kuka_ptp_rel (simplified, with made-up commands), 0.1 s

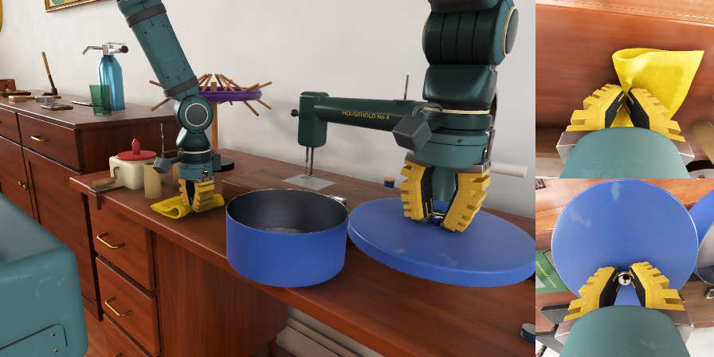R joints 10 34 -10 106 -23 37 -1, 516 -340 142, 0 0 -100, 0 100 0, 14. L joints -7 57 -11 102 -28 24 23, 541 147 17, 0 0 -100, 7 100 0, 2. Torso joints 102. Camera 90 -449 299, 72 63 -29, 66 -75 2

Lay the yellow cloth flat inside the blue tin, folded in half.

R: GRIP(3.3)
L: PTP_REL {A1 -0.06, A2 -0.35, A3 0.02, A4 0.20, A5 0.02, A6 0.16, A7 -0.03}
L: GRIP(2.5)
